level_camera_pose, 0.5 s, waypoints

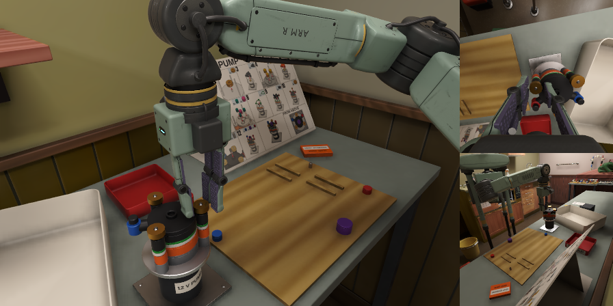R -51 277 374, 0 100 0, -84 0 -54, 29. Base. Camera 1237, -1 47 88, 100 2 0
R487569344500600500416500446029 B500500500

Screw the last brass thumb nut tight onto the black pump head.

R487569343500600500518500402029
